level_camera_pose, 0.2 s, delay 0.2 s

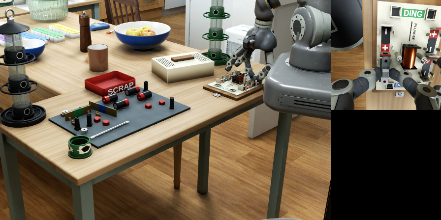R 329 588 1589, -4 100 5, -70 -6 71, 10, tips 0 -19 175, 30 103 172, 0 15 178, -30 108 170. Base. Camera 1403, 0 42 91, 100 -1 0
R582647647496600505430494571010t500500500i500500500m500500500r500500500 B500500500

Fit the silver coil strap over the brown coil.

R582647647496600504430494571013t500498500i500499500m500502500r500501499
